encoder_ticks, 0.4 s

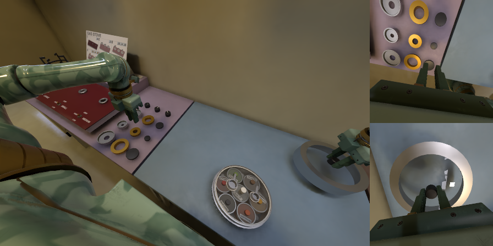R joints 96 38 -105 61 -110 92 -111, 593 -337 112, 0 0 -100, -97 -26 0, 27. L joints 114 89 -109 125 124 -109 72, 341 410 180, -1 1 -100, 2 -100 -1, 18. Torso joints 354. Base. Camera 130 40 550, 59 34 -73, 50 -87 0
3136,2483,854,2737,798,3091,788,27,3344,3063,808,3471,3464,810,2863,18,354,0,0,2048

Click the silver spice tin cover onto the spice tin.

3223,2547,839,3006,774,3135,968,17,3340,3062,804,3470,3457,818,2860,18,356,0,0,2048
